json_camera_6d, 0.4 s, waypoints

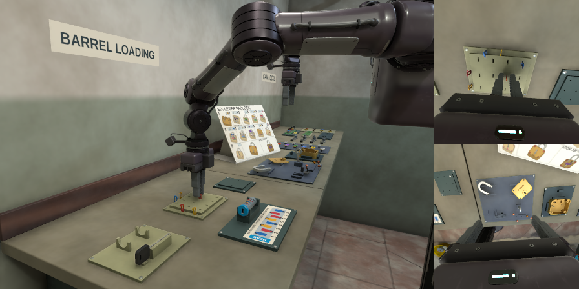R 293 -174 1146, -2 98 19, 43 -16 89, 110. L -54 137 816, 1 98 18, 44 -16 88, 13. Base. Camera 325, 3 -98 -19
{"right": {"position": [0.293, -0.174, 1.146], "rotation": [-0.903, -0.102, 0.417, 0.429, -0.158, 0.889], "gripper": 0.110}, "left": {"position": [-0.054, 0.137, 0.816], "rotation": [-0.896, -0.071, 0.438, 0.443, -0.161, 0.882], "gripper": 0.013}, "base": [0.000, 0.000, 0.000]}

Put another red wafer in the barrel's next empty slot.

{"right": {"position": [0.293, -0.174, 1.146], "rotation": [-0.903, -0.103, 0.417, 0.429, -0.159, 0.889], "gripper": 0.110}, "left": {"position": [-0.054, 0.136, 0.816], "rotation": [-0.896, -0.072, 0.438, 0.443, -0.161, 0.882], "gripper": 0.000}, "base": [0.000, 0.000, 0.000]}
